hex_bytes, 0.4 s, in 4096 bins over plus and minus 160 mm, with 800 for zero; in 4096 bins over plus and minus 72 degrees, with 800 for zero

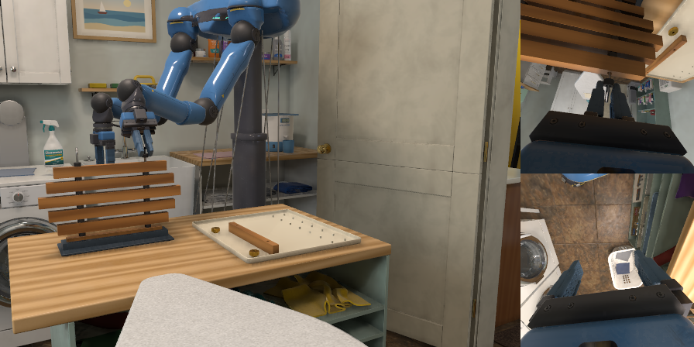R -570 243 1723, 0 100 0, 62 0 -79, 94. L -322 147 1318, 33 74 -59, 88 0 48, 16. Base. Camera 1245, 0 16 99, 100 0 0

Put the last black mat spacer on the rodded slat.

80080080080080080000084F80186D8008037FBB40800800800
